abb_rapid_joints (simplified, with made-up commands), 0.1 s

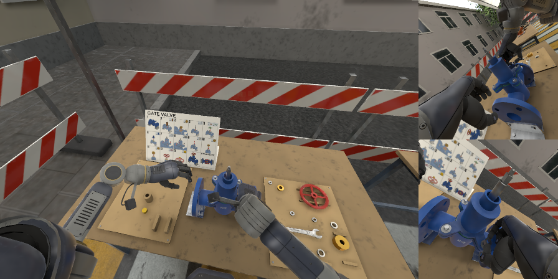R joints 42 23 -94 120 -9 -98 63, 379 -51 912, 1 7 -100, 99 -14 0, 5, tips 18 33 106, 18 60 108, 7 45 63, -10 43 56, -22 42 50. L joints 97 38 -95 106 93 -64 -63, 411 167 943, 22 -40 -89, -44 78 -46, 40, tips 15 -19 124, 21 -74 125, 4 -74 125, -12 -75 122, -28 -77 109. Torso joints 625. Base. Camera 113 14 1490, 70 12 -70, 17 -99 0
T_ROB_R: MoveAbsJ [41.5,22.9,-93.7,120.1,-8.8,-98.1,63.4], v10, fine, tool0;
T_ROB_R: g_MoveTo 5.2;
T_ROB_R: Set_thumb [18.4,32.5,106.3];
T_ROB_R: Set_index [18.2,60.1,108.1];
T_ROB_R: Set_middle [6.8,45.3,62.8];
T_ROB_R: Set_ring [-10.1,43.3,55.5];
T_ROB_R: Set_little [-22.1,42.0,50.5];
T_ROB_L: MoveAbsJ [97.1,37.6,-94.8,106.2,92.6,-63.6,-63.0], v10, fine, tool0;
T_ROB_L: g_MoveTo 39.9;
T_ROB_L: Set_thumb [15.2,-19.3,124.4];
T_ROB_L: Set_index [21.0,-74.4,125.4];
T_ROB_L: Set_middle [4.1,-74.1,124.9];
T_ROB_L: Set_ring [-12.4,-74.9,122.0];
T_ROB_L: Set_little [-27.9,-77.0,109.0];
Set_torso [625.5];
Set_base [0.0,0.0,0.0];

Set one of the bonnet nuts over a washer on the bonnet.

T_ROB_R: MoveAbsJ [42.2,22.9,-94.3,120.0,-8.8,-97.7,63.4], v30, fine, tool0;
T_ROB_R: g_MoveTo 0.0;
T_ROB_R: Set_thumb [19.1,42.6,101.2];
T_ROB_R: Set_index [20.4,48.3,101.5];
T_ROB_R: Set_middle [6.8,44.6,62.4];
T_ROB_R: Set_ring [-10.2,43.6,55.4];
T_ROB_R: Set_little [-21.7,42.0,50.4];
T_ROB_L: g_MoveTo 40.0;
T_ROB_L: Set_thumb [15.4,-19.6,123.8];
T_ROB_L: Set_index [21.0,-74.3,125.2];
T_ROB_L: Set_middle [4.1,-73.9,124.7];
T_ROB_L: Set_ring [-12.4,-74.8,122.0];
T_ROB_L: Set_little [-27.9,-76.8,109.0];
Set_base [-0.1,-0.1,0.0];
